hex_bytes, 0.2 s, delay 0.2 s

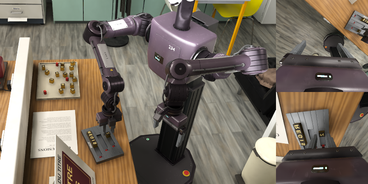R -27 1160 1080, 0 100 0, 90 0 44, 33. L 202 903 848, 0 100 0, -67 0 74, 110. Base. Camera 2029, 6 64 77, 99 -10 0

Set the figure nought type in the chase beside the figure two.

A607247D8803800AADB2C800800800800800800000800800800
